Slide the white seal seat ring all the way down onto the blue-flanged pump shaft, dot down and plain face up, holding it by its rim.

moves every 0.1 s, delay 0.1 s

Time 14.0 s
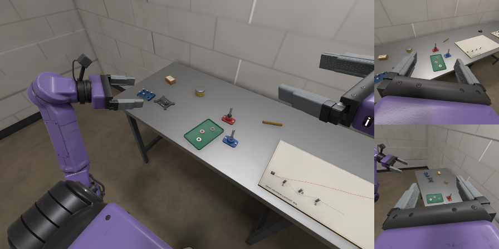C548 R552541316453522586580470552094e619540197 L461582359584533544541515410094e421637293

hold
L500499500
L498497503502499500500
L494494507504496500500e506501505
L489489511507493499500e511501508
L484484516510491499500e517502512
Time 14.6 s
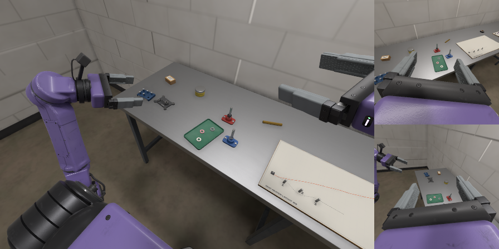C548 R552541316453522586580470552094e619540197 L459581361582531548544519412094e423637294

L478478520513488498500e521501516
L472474523516485498500e526500520
L465470525517481497500e531498523
L459468525518479497500e535494527
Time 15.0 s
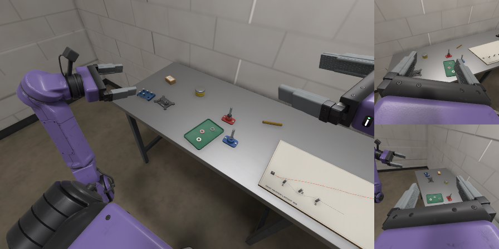C548 R552541316453522586580470552094e619540197 L451572368574520565558532425094e431636301

L452467525517476497500e540490530
L446468523516474496500e544485533
L441471521514472495500e547480535
L438476518512471494500e550474535
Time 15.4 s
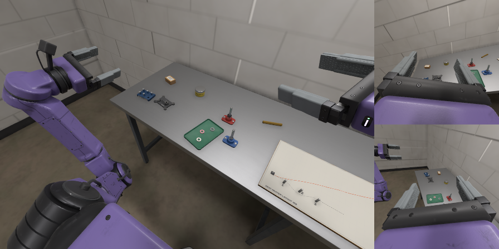C548 R552541316453522586580470552094e619540197 L433562376552502585577541451094e444632311

L438483515509471493500e551467535
L440491512505472492500e553459534
L445499510501474491500e552451531
L452506509497477491500e551443528
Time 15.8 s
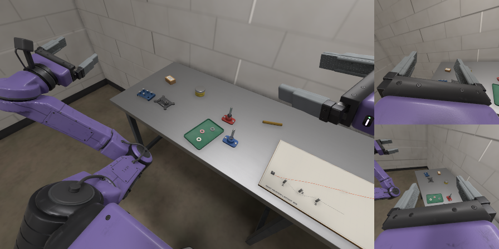C548 R552541316453522586580470552094e619540197 L413557381523491597592536482094e462619323

L462513509494481491500e549437523
L474518509491485491500e546433517
L487521509488490491500e543429511
L499521509486495492500e539426505
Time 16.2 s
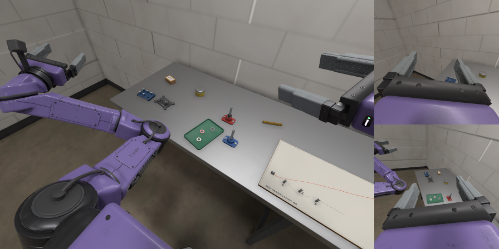C548 R552541316453522586580470552094e619540197 L402562384503498600597525497094e477598330

L511519508486499493500e534424498
Re499498500 L521515508486504495500e528426492
L530511507487508496500e523429487
L537507506487511498500e519434482
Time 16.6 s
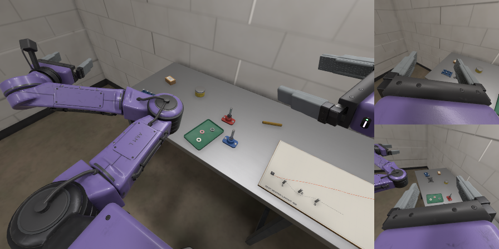C548 R552542316453522585580470552094e619540197 L408568387506512599598518492094e487573329

L542502504488514499500e515437478
L544498502490516501500e512443476
L545495499492517501500e508449475
L543492497493516502500e506455474
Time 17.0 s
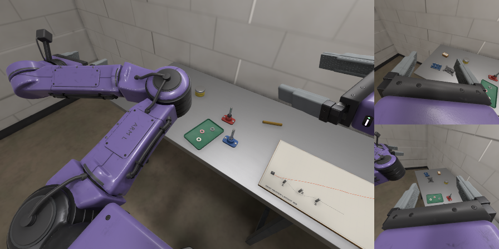C548 R552541316453522586580470552094e619540197 L422568388523524594595516473094e492552321

L539491496494515502500e505461475
L534491496496514503500e503468478
L528491495497512503500e501475481
L521492496498510503500e500481485
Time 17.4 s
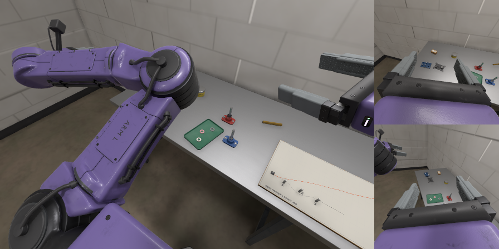C548 R552541316453522586580470552094e619540197 L434565387537529588589517457094e494541313

L514494496e500487489
L508497498499504501500e500493494
hold
hold
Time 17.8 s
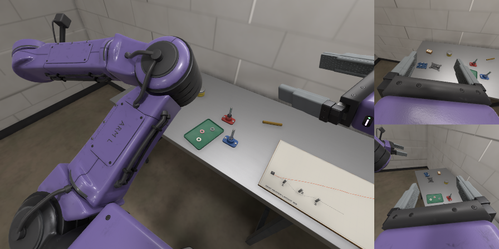C548 R552541316453522586580470552094e619540197 L438563386541531585586518452094e494537310

hold
hold
L506506499498500501500
L511511498497499501500
L511511498497499501500e506493488
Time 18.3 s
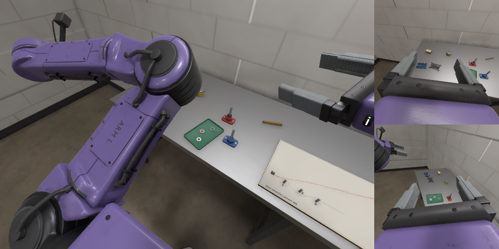C548 R552541316453522586580470552094e619540197 L439564386541533585585518451094e496538309

Le495475481
L502501499499500500500e484461476
Le479459474
L500500499e475460474
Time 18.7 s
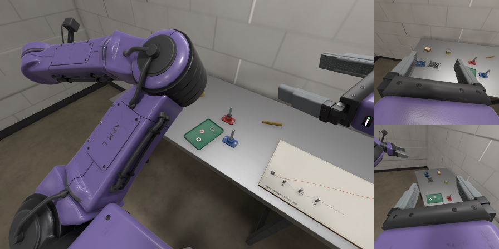C548 R552541316453522585580470552094e619540197 L441567385541534585586517452094e492529302

Le472463473
Le469465472
L501500499499500500494e467468472
L509508498497500501500e482480477
